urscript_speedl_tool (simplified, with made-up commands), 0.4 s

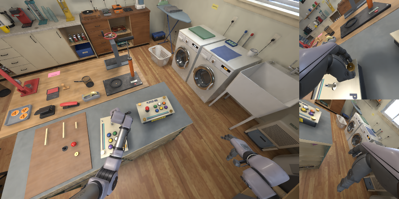R 459 661 81, 0 100 0, 20 0 98, 96, tips 15 -12 123, 26 105 124, 5 106 125, -16 106 122, -40 102 103. L -245 780 338, 2 100 0, 57 -1 -82, 31, tips 15 -24 124, 23 -70 126, 5 -70 125, -11 -40 66, -27 -38 60. Base. Head 11 57. Camera 855, 0 84 54, 100 0 0

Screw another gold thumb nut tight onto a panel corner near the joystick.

right: speedl(in_tool([0.000, 0.000, 0.000, 0.00, 0.00, 0.00]), a=5)
right: rq_move(0)
right: set_thumb([0.000, 0.000, 0.000])
right: set_index([0.000, 0.000, 0.000])
right: set_middle([0.000, 0.000, 0.000])
right: set_ring([0.000, 0.000, 0.000])
right: set_little([0.000, 0.000, 0.000])
left: speedl(in_tool([0.001, -0.001, 0.001, 0.01, 0.00, -1.93]), a=5)
left: rq_move(172)
left: set_thumb([0.000, 0.000, 0.000])
left: set_index([0.000, 0.000, 0.000])
left: set_middle([0.000, 0.000, 0.000])
left: set_ring([0.000, 0.000, 0.000])
left: set_little([0.000, 0.000, 0.000])
set_base([0.000, 0.000, 0.000])
set_head([0.00, 0.00])
